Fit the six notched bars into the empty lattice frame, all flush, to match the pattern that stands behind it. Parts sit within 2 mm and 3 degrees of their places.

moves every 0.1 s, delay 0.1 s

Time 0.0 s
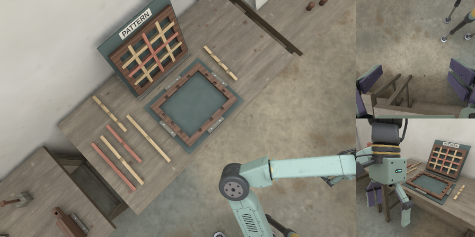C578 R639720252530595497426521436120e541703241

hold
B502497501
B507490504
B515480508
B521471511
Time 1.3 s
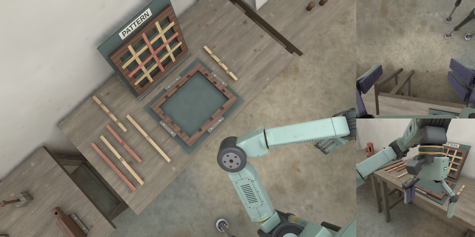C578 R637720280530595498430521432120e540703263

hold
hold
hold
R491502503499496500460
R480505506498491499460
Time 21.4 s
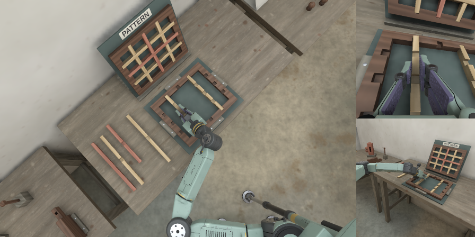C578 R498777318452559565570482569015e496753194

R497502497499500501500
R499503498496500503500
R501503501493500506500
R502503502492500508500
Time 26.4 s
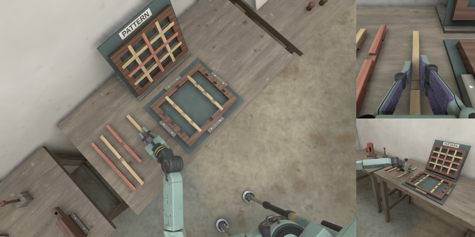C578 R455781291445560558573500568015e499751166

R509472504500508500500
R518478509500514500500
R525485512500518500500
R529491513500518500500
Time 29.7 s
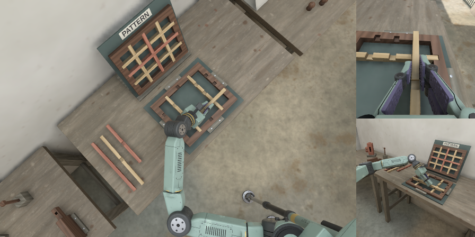C578 R529774323561559553570491429015e497754202

R498504498496500498500
R500505499
R500506500
R500505500
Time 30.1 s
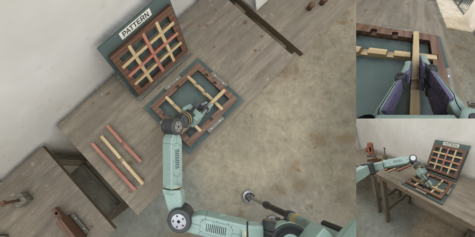C578 R528776323564559549569483430015e497754204

R501503501
R499502502
R498502503500500501500
R498503501503500503500
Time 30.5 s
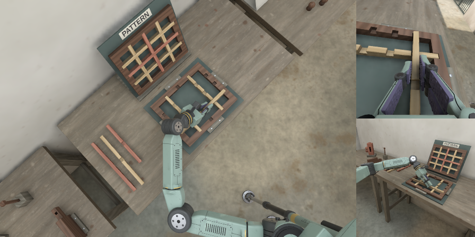C578 R528777323564559549569483430015e498755204

R500503499506500506500
R501504498508500508500
R501504498507500507500
R501504499505500504500
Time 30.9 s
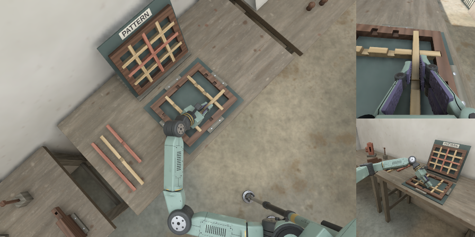C578 R528779323560560553570493429015e497756201

R501503500502500502500
hold
R500502500
hold
R500500500500500500500
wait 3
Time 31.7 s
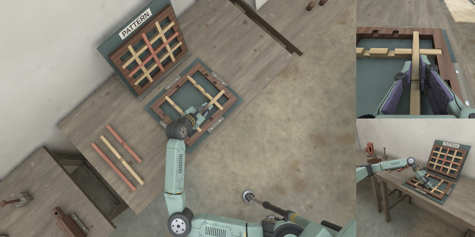C578 R529779322558560556570499429015e497757199

R500500500500500500510
R500500500500500500508
hold
hold
R500499500500500500505
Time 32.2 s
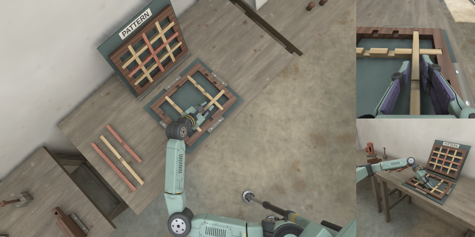C578 R529779322558560556570499429023e497757199

R500491500
R499480499500499500515
R490474494500494500500
R477474487500487500500
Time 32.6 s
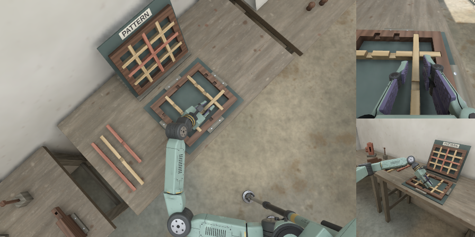C578 R528775322557560556571499429033e497755199

R465479481501483500500
R459487477501482500500
R457494476501482499500
R457498476501482499500
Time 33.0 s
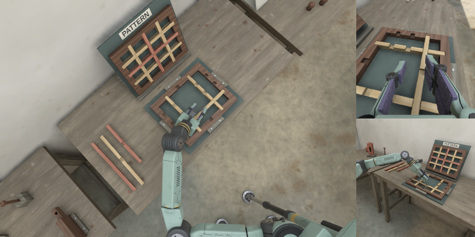C578 R515767315544559568584499446038e496750186

R457500476501482500500
R455500475501481500500
R456500475501481500500
R456500475500481500500
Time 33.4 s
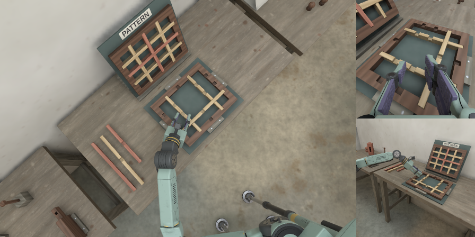C578 R497766305525558578595499470038e498749171

R457500476500482500500
R456500476501482500500
R455500475501481500500
R456500475501481501500
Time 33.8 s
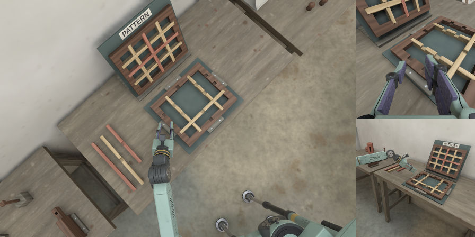C578 R479766295503557582600499497038e501747159

R456500475500481501500
R456500475500482500500
R456500474501482500500
R457500474501481501500
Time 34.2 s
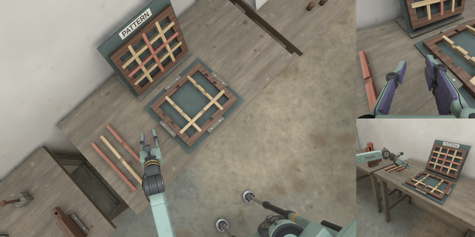C578 R460766285481556580597499524038e503743152

R457500475500481501500
R457501475500481501500
R457502475500482501500
R458503475501482501500
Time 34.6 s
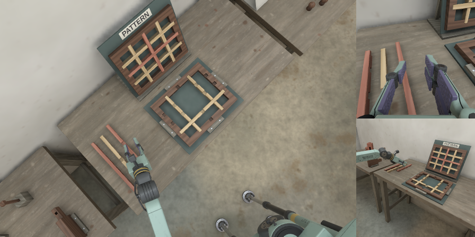C578 R441766274460555573587500549038e505741148

R466505480501485501500
R477508486500489500500
R488507493500493500500
hold
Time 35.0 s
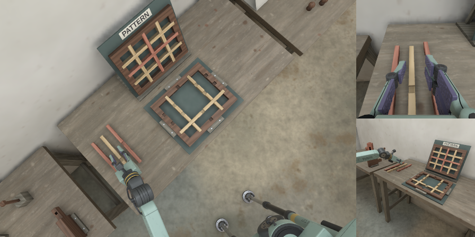C578 R427768266445555563575499566038e505742149

hold
hold
R500508500499500501490
R499517500
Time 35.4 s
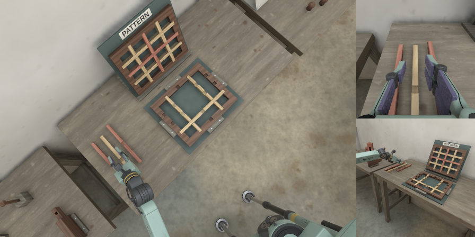C578 R426769265443554562573499568038e505743149

R499523501
R499523500
R501519500
R500514499
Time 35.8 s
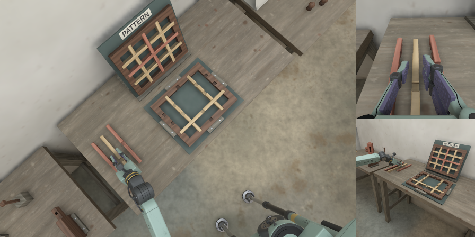C578 R426777266443554561573500568028e505748149

R500508500
hold
hold
R501500500500500500472
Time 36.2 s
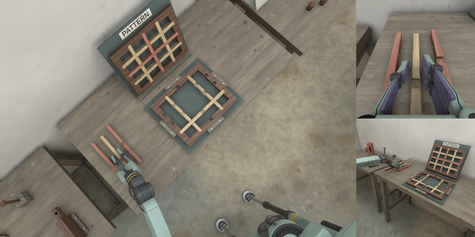C578 R426781265443554561573501568028e506751149

hold
hold
hold
hold
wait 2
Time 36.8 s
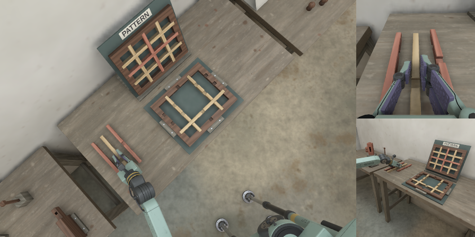C578 R426781265443554561573501568016e506751149

hold
hold
hold
hold
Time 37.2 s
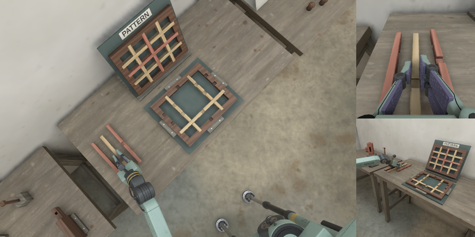C578 R426781265443554561573501568015e506751149

hold
R500488500500501500500
R502476502500502500500
R511471511500508500500
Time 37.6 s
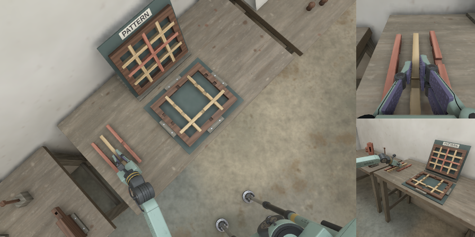C578 R426778265443554562574501567015e506750149

R521475522500514500500
R529483529500518500500
R533491533500519499500
R535496535500519499500
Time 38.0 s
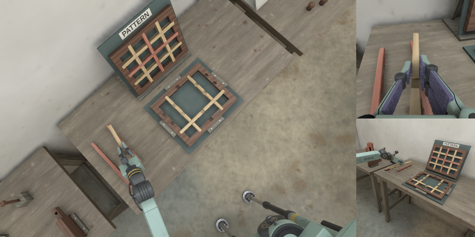C578 R435769275457555572586501551015e504743150

R534497534500518500500
R535499534500519500500
R536500534500519500500
R536501535500519500500
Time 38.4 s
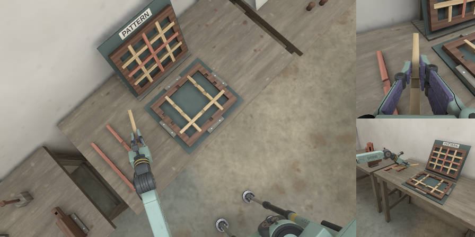C578 R450769289478555581596500526015e501744156

R535500534500518500500
R535500533500518499500
R536500534500519500500
R534500533500519500500
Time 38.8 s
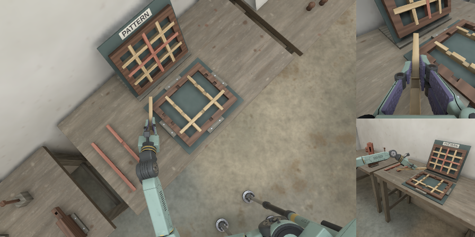C578 R465768303500555584600500500015e498748167

R534500533501518500500
R535500534501518500500
R536500534500518500500
R536500534500519500500
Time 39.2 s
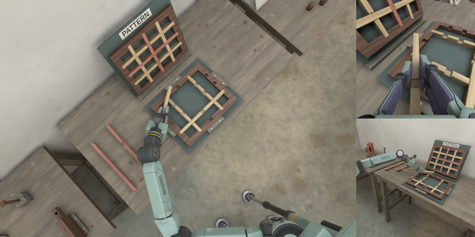C578 R480769317522554581596500473015e496751181

R535500533500519500500
R535501533500518500500
R535502533500518500500
R534503533500518500500
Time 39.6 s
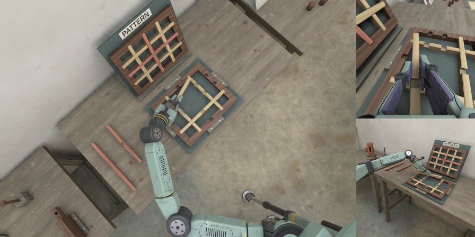C578 R495769331543555572585500448015e496752200

R531506530500516500500
R524509522500513500500
R516511514500509500500
R507508507
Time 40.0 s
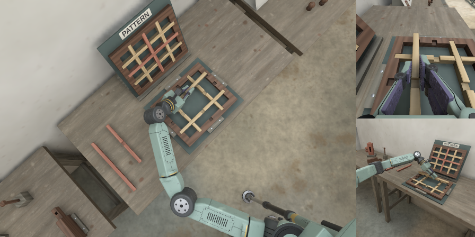C578 R507772342558555560572500430015e500751219

R502504502500501500500
hold
hold
R500500500499500499500
R499501501496500495500
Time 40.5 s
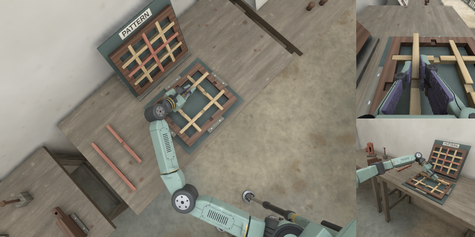C578 R508774343560555559570500429015e502752222

R498503501492501490500
R498504500492500490500
R498504499494500495500
R499504499
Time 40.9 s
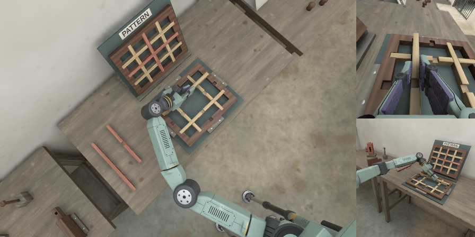C578 R508775343566553554569486429015e504751228

R499505500498500500500
R500505500
R500504500
R501503501
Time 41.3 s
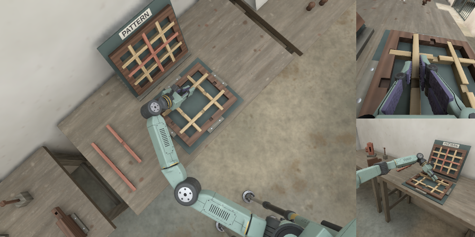C578 R508777343567554552569483430015e504751229

R499503502
R498502502501500501500
R499504501504500504500
R501503499506500507500
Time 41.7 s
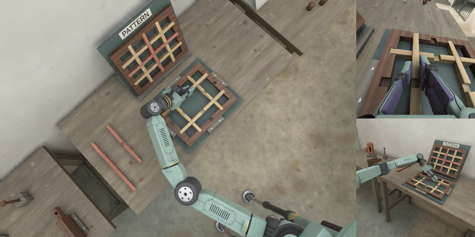C578 R507778343567554552569483429015e505751230

R501504498507500508500
R501504498506500506500
R501504499505500504500
hold
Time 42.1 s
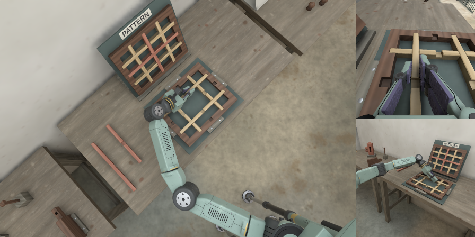C578 R508779343561555557570496429015e503754224

hold
R500502500500500499510
R500502500500500499508
hold
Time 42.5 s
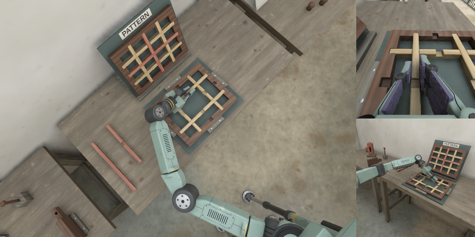C578 R508780343560554558570499429016e502755222

hold
R500499500500500500505
R500491500
R499480500500500501515
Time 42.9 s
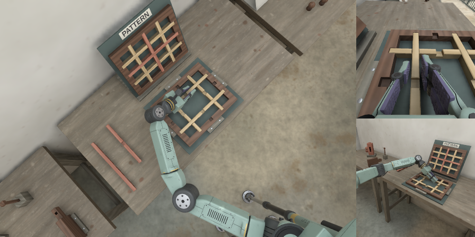C578 R508780343561554558570499429023e503755223

R493473495500495501500
R484472488499487500500
R475479481499483500500
R470486478500482500500
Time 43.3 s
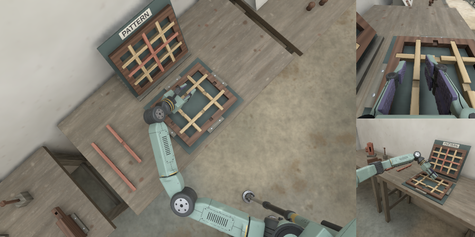C578 R505770341555555563576499435038e500751217

R467492476500481501500
R467496475499482501500
R466498474499482500500
R465499474500482500500
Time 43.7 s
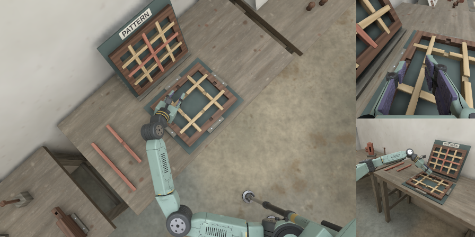C578 R491766331536556575591499457038e496749200

R466500475499482500500
R466500475499481501500e500487466
R466500474499481501500e501485468
R466500474499482500500e502484471
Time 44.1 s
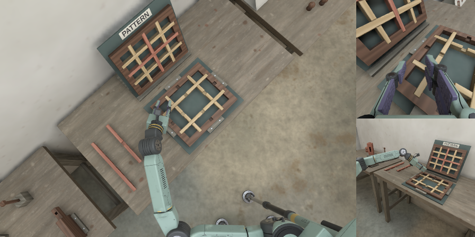C578 R477766320514557581599499484038e495746185

R466500474499482500500
R466500474499482500500
R466500474499482500500
R466500474499481500500
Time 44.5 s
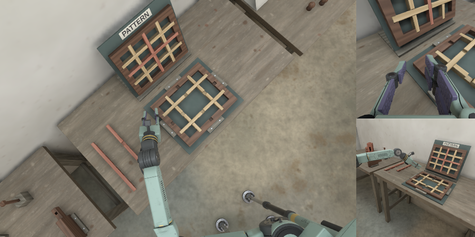C578 R462766309492558581599500510038e496739174

R467500474499482500500
R466500474499482500500
R466501474499481500500
R467501474499481500500
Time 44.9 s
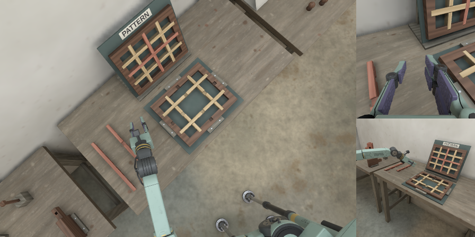C578 R448766298471559576593499536038e497732167

R467502473499481500500
R468503474499482500500
R473506479499485500500
R480507485499488500500
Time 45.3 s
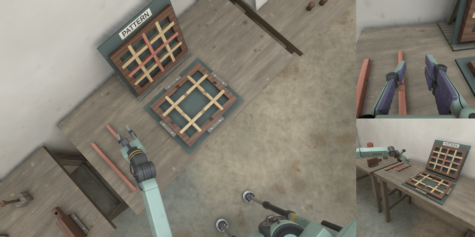C578 R434767288452560565580500560038e498729165

R489506491499493500500
R496503497500497500500
hold
hold
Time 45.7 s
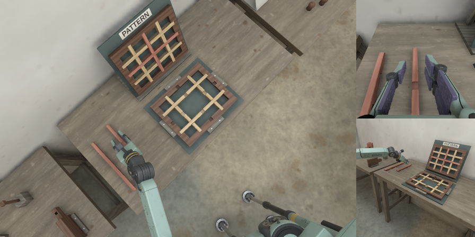C578 R428769283445560558573500568038e498730165

R500508499500500500490
R501517499
R501523499
R500523499
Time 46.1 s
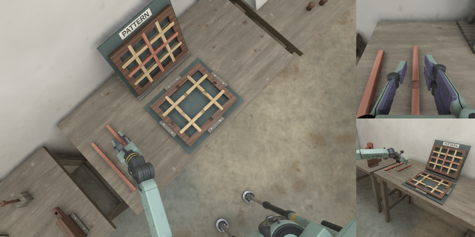C578 R428772283445560558573500568032e498732165

R500521499
R500515499
R500508500
hold
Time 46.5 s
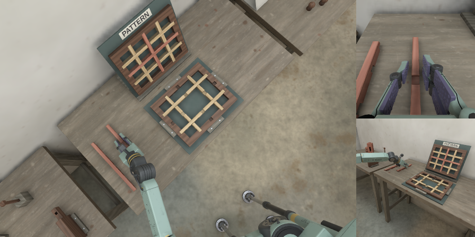C578 R428780283445560558573500568028e498737165

hold
R501500500499500500472
hold
hold
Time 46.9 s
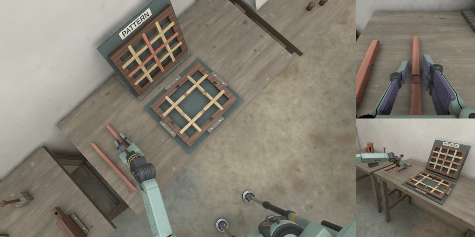C578 R428781283445560558573500568027e498738165

hold
hold
hold
hold
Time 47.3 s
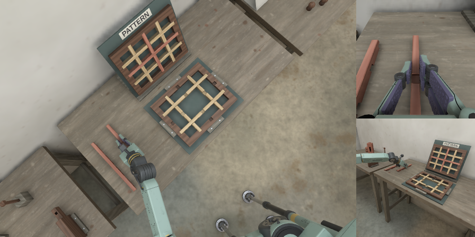C578 R428781283445560558573501568015e498738165

hold
hold
hold
R500487500
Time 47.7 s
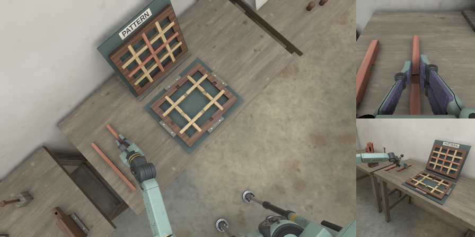C578 R428781283445560558573501568015e498738165

R503474502e500481500
R516470510
R532475520500499500500
R543483527
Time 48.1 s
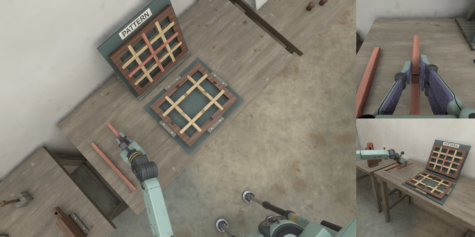C578 R433772285445560558573500568015e498732165

R546491528
R548497530e495499519
R548500529e495498522
R548500529e495499526
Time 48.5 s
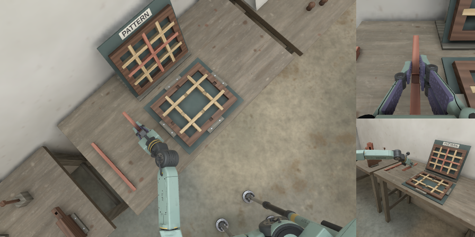C578 R453768297445560557572500569015e497730171

R547500528e495500528
R548499529e496499533
R548500529500499500500e496499535
R549501530e498498539
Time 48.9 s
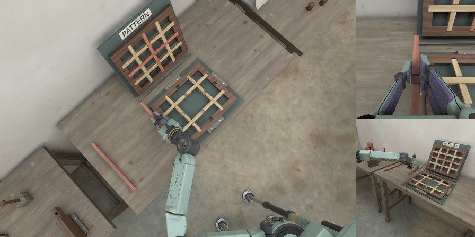C578 R473768309445560557572500569015e495730182

R548500529
R549501529
R548501529
R548503529
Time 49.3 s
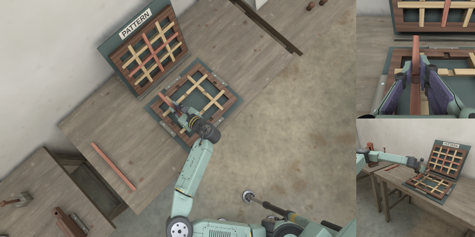C578 R493769321444560557571501570015e495730199

R545506527e509502545
R534510521e508502534
R521512513
R510508506501500499500
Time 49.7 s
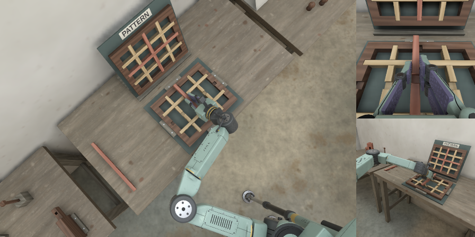C578 R510772331444560557571501570015e498731217

R504503502
R501500500500500500500
hold
hold
